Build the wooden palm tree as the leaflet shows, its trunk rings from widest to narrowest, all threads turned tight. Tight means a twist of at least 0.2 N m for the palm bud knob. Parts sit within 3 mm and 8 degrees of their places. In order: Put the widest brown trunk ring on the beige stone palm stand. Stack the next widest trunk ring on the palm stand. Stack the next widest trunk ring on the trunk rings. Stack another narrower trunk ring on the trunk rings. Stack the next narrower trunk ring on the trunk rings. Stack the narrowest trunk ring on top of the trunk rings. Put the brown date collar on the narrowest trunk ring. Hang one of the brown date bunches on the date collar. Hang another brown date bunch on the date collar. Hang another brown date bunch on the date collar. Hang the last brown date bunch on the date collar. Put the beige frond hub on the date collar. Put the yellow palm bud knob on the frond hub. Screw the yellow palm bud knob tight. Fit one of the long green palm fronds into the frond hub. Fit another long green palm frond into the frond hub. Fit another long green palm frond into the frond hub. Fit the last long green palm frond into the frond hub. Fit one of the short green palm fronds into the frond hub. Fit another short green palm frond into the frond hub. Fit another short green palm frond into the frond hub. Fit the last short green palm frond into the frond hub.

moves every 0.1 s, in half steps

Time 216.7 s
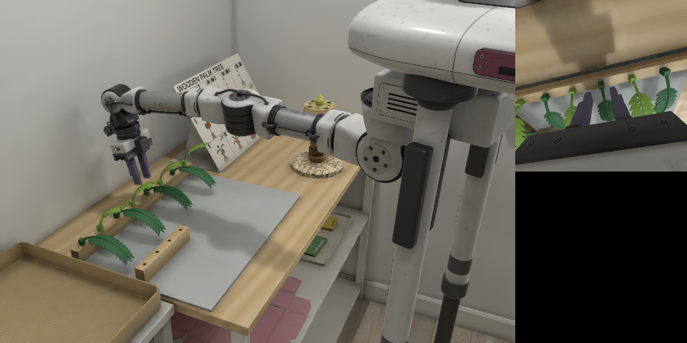C527 R419672568519598491542500591032e488609533

hold
hold
R500508500
R502518500
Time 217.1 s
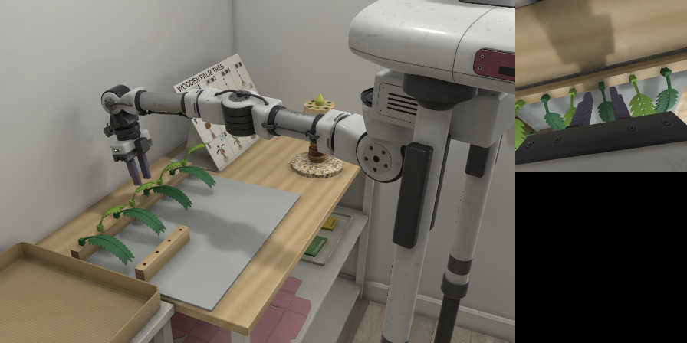C527 R419673568519598492542500591032e488609533

R506534499500498500500
R508542500
R506538499
R504526499
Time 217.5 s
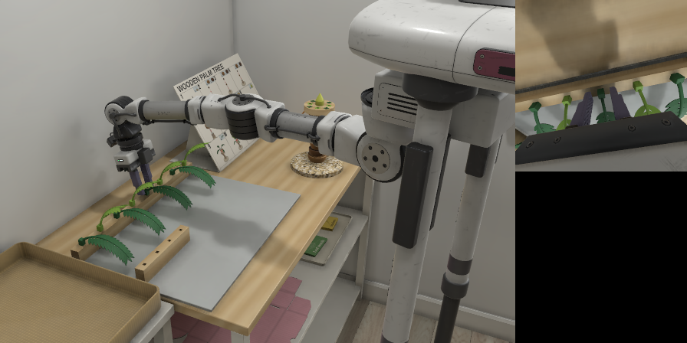C527 R420681568519598492542500591032e490613536

hold
R502504500
hold
hold
R500500500500500500468
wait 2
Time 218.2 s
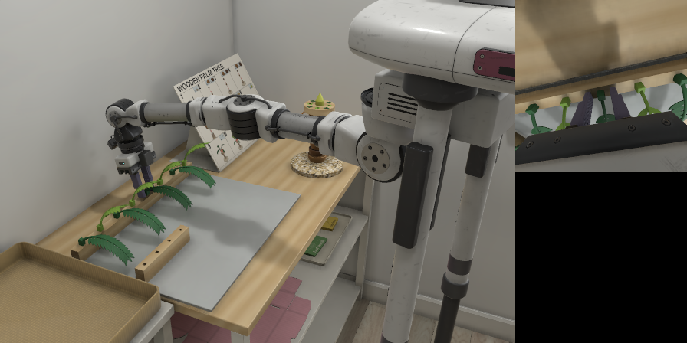C527 R420682568519598492542500591032e491613537

hold
hold
hold
hold
